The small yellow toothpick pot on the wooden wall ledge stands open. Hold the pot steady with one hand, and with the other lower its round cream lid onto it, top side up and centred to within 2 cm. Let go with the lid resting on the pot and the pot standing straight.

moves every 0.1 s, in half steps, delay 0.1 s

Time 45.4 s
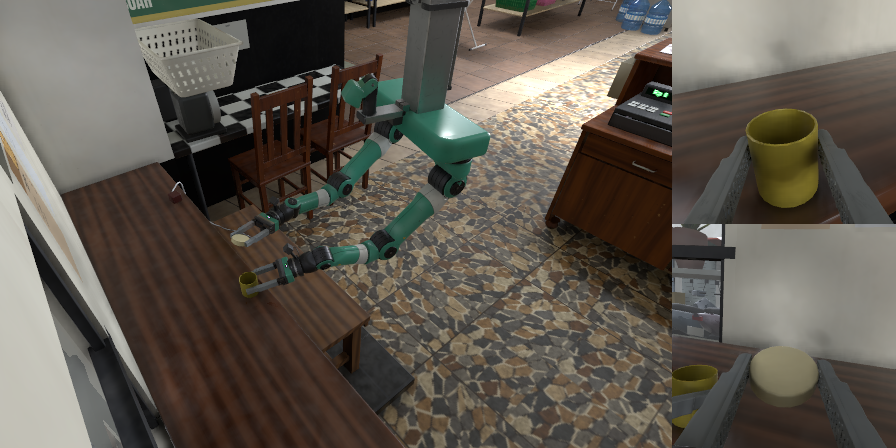C541 R419722489439490421421500561056e503728577 L427739457406517472472500596054e540739501

R470500561500512500500 L456500556500512500500 B500500523
R468500563500512500500 L455500559500512500500 B500500524
R468500563500512500500 L455500561500512500500 B500500525
R466500564498512500500 L454500563500512500500 B500500525
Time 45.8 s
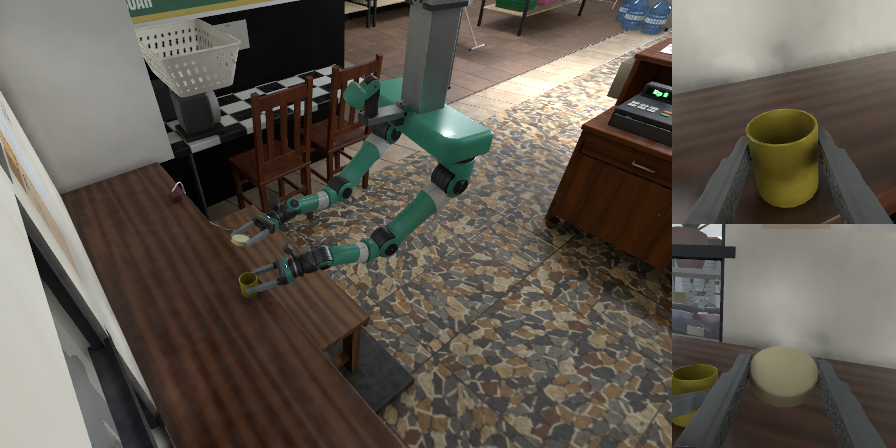C541 R419722489439490421421500561056e503733577 L427739457405517472472500596054e540735501

R467498566498512500500 L454500563500512500500 B500500525
R467500566500512500500 L454500563500512500500 B500500524
R468500563500512500500 L455500561500512500500 B500500524
R470500561500512500500 L457500558500512500500 B500500523
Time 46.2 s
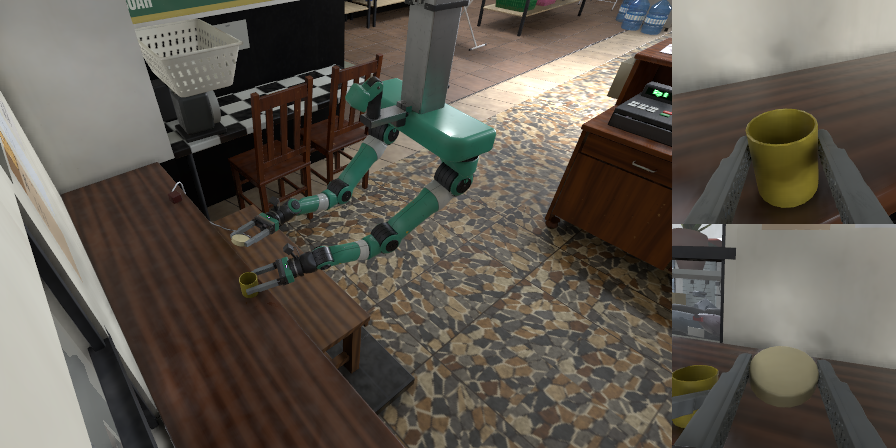C541 R419722489440490421421500561056e502737577 L427739457405517472472500596054e541731501

R471500557500512500500 L458500556500512500500 B500500522
R472500554500510500500 L461500551500510500500 B500500520
R473500550500510500500 L464500548500510498500 B500500519
R476500545500508500500 L467500543500508498500 B500500517
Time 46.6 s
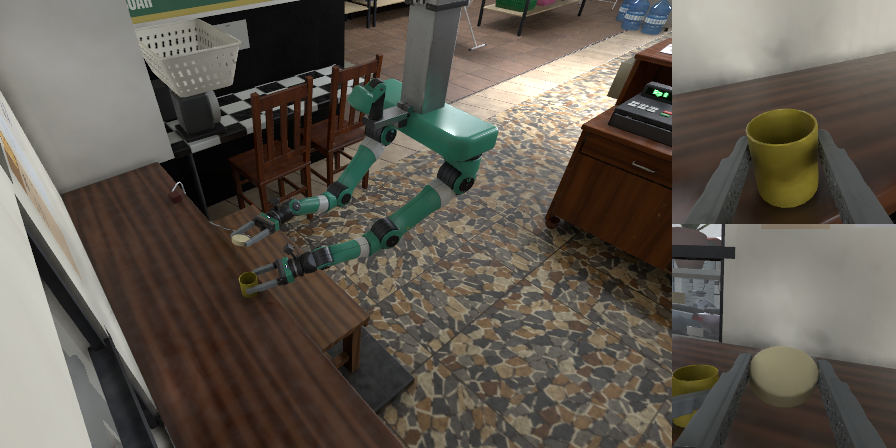C541 R419722489439490421421501561056e502740577 L427739457405517472472500596054e541725501

R479500540500508500500 L472500538500508500500 B500500515
R483498533500506500500 L477500531500506500500 B500500512
R486500526500506500500 L481500523 B500500509
R488500519 L486500518500504500500 B500500507
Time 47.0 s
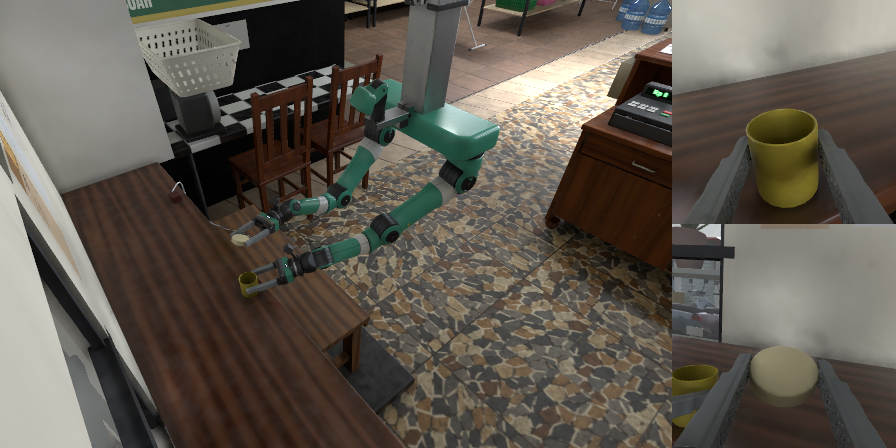C541 R419722490439490421421501561056e502742577 L427739458405517473472500596054e540720501

R493500512 L491500513
hold
hold
hold
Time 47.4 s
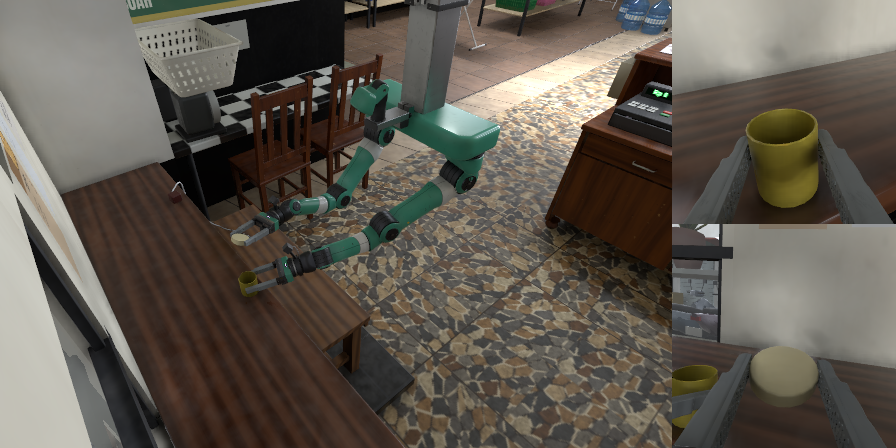C541 R418722490439490422421501562056e501742577 L427739458405517473473500596054e540719501

R500500500
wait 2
R500500482503498497500
R502502458509494494500
R506504424517490487500
R512506398525488484500
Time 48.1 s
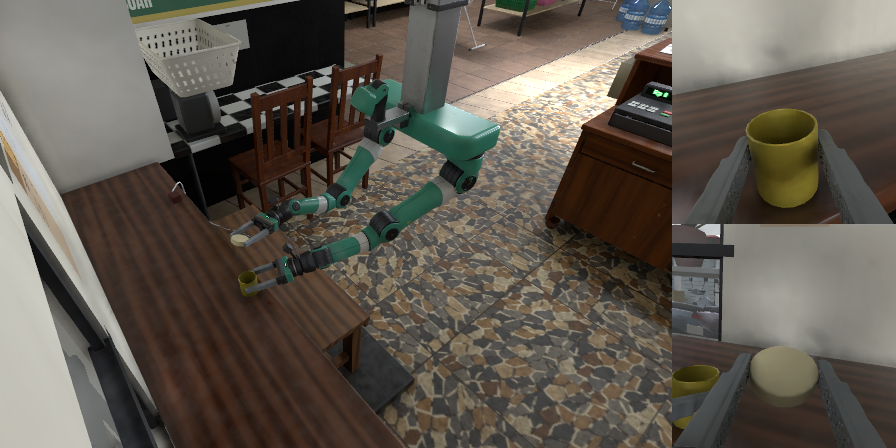C541 R418722486440493420420501560056e500739574 L427739458405517473473500596054e540719501

R520506382532486480500
R531508377537486476500
R541512391537488476500
R544518413534490479500
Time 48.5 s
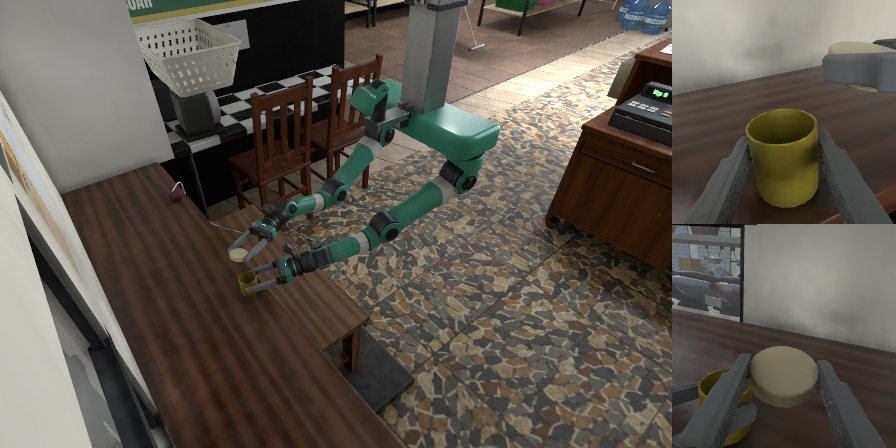C541 R422723467447514416416500554056e496721561 L427739458405517473473500596054e540719501

R539524443525494484500
R527528469518496489500
R515522486
hold
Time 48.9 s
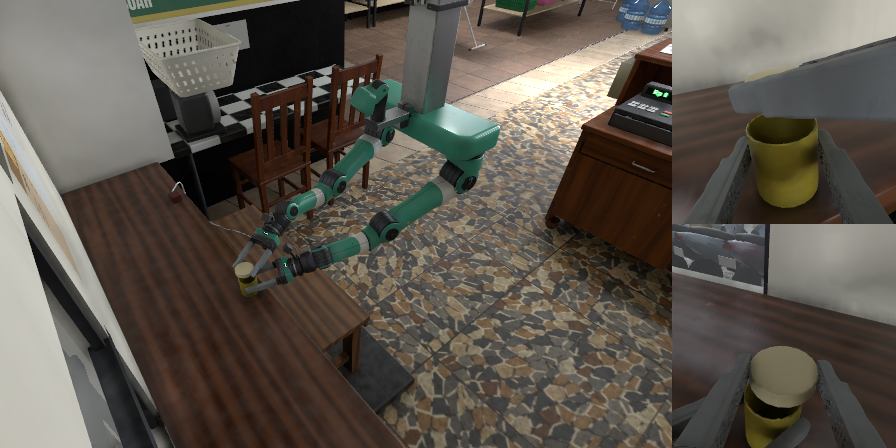C541 R427726458452530418414500551056e496711556 L427739458405517473473500596054e540719501

R502504500
hold
hold
R500500500
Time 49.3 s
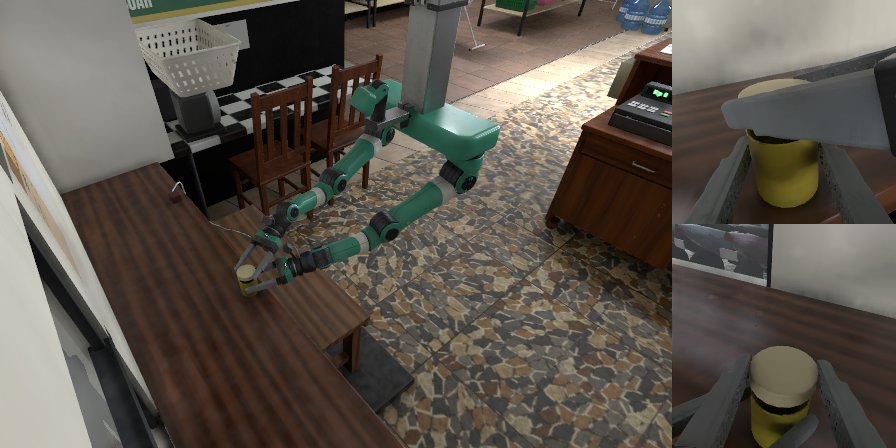C541 R428728457452532418414500550056e496710555 L427739458405517473473500596054e540719501

R500502500
R500506498
R500510498
R500514500
R500514500
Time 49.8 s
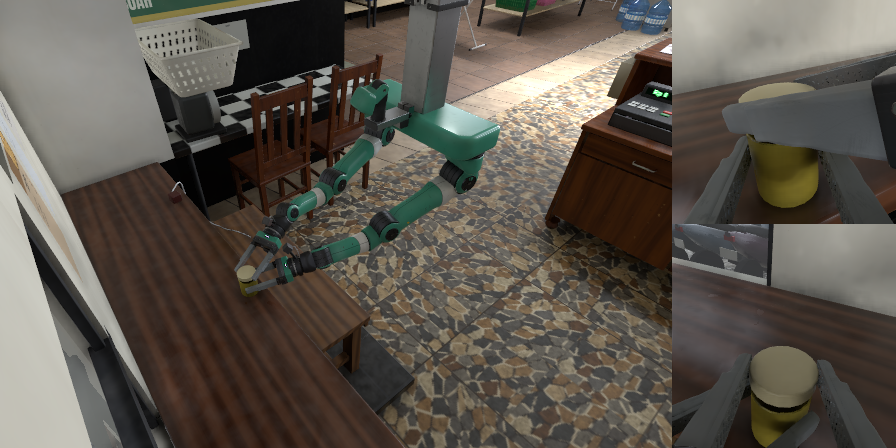C541 R428729457452532418414500550056e496709555 L427739458405517473473500596054e540719501

R500516500
R500512500
hold
hold
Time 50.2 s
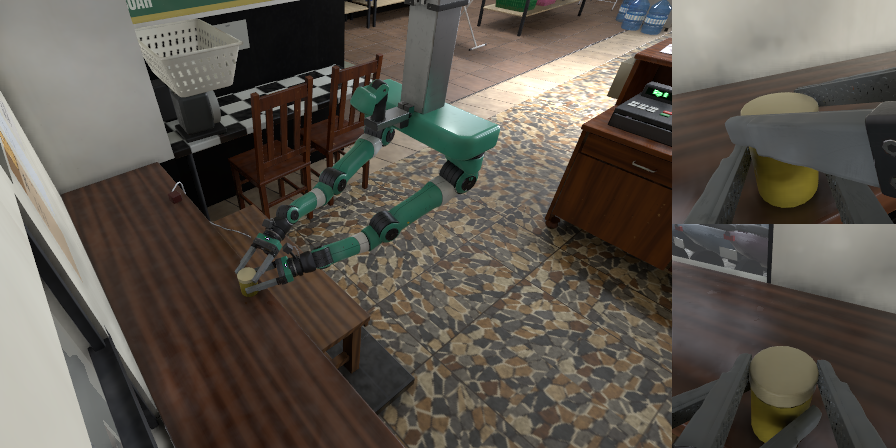C541 R428731457452532418414500550056e496709555 L427739458405517473473500596054e540719501

hold
R500504500500500500513
hold
hold
hold
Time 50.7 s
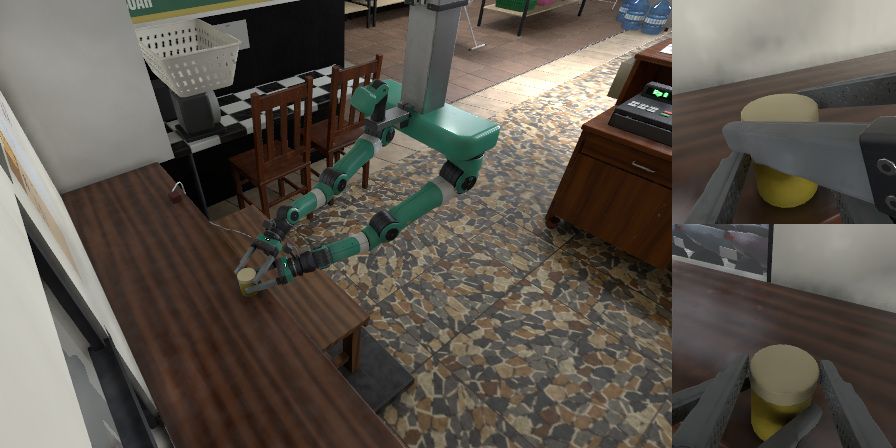C541 R428732457452531418414500550069e496709555 L427739458405517473473500596054e540719501

R500498500
hold
R503496503 L500500500500500500515
R504490507
R510480516 L505498503
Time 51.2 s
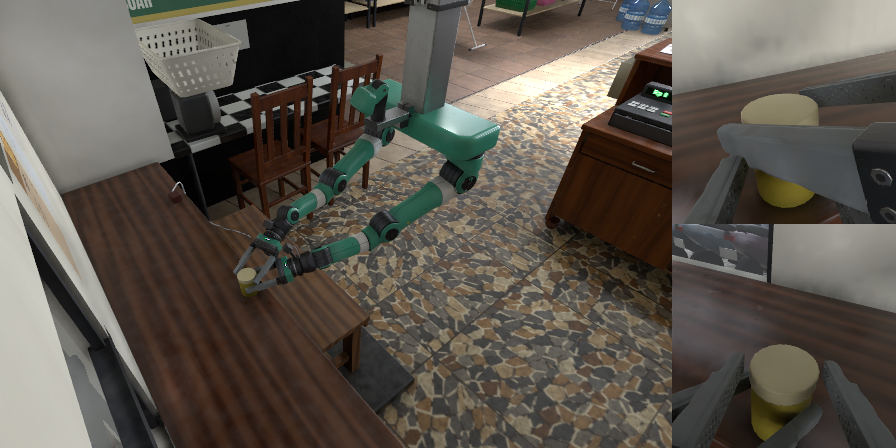C541 R428731457452531418414500550069e496710555 L427739458405517473473500596058e540719501

R515470525498500500500 L518496506
R521462534495498503511 L536492512500502502510
R525454543491498504500 L560490516
R528452545487496507500 L575484521499502504500
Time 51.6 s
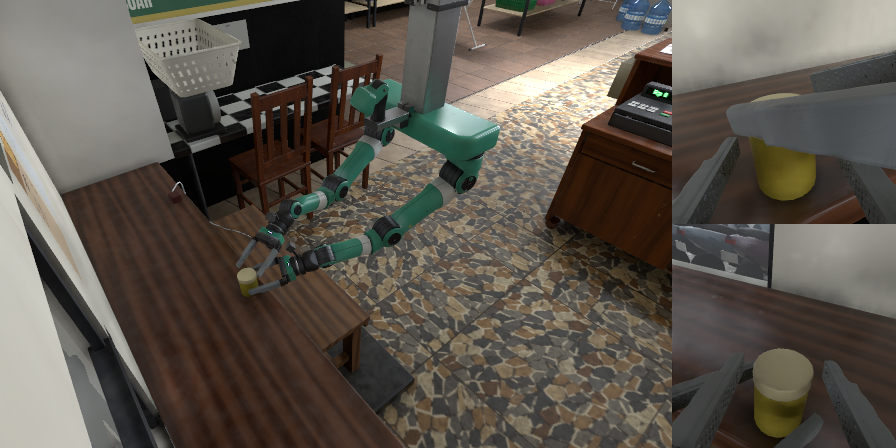C541 R431725462452529417413500550080e499722559 L431738460405517474474500596079e545729503

R525452543485496508500 L582480525498502507500
R521460536485496508500 L576480522496504509500
R517468527487496507500 L561482520496504509500
R513478517491496504500 L538486513498504509500
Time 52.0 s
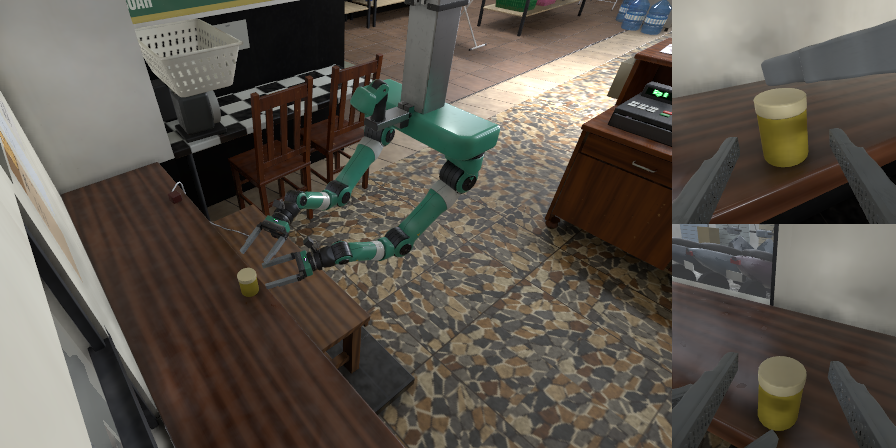C541 R435718469453520414412500548080e501730564 L444735463404513475475500597079e556743507

L518492508
hold
R498498500498500500500
hold
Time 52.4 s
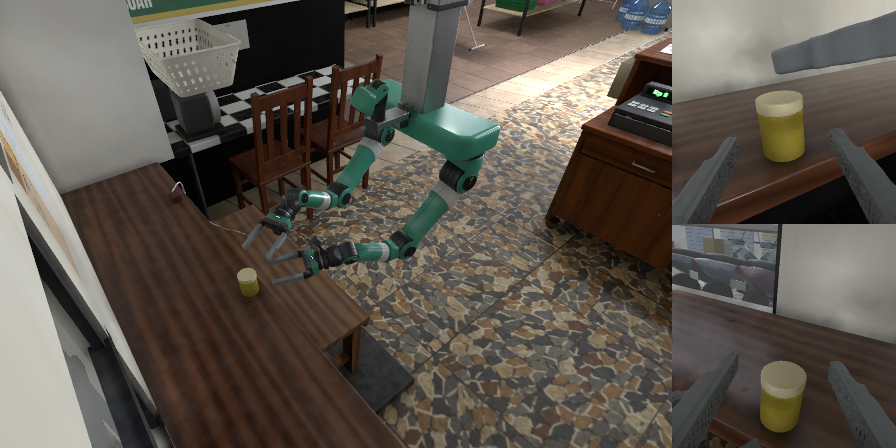C541 R436717470454518413412500547080e501732565 L446734464404510476476500597079e558745507

R500500500
hold
hold
hold
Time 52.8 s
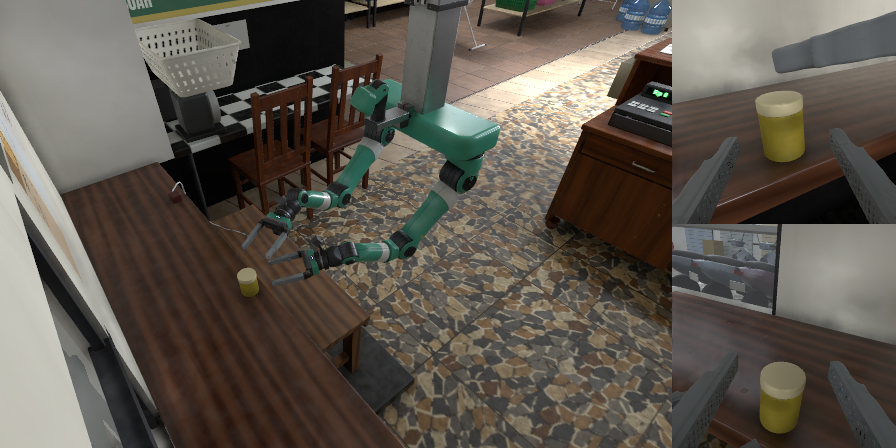C541 R436717470454517413412500547080e501732565 L447734464403510476476500597079e558745507

hold
hold
hold
hold
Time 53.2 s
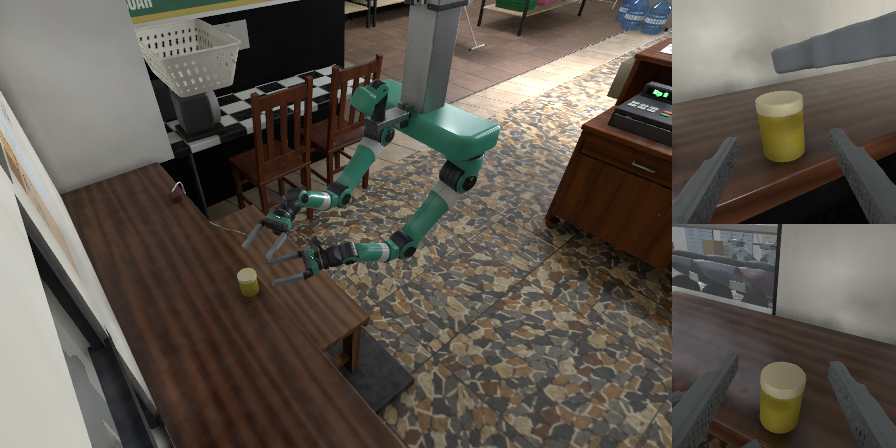C541 R436717470454517413412500547080e501732565 L446734464403510476476500597079e558745507

done
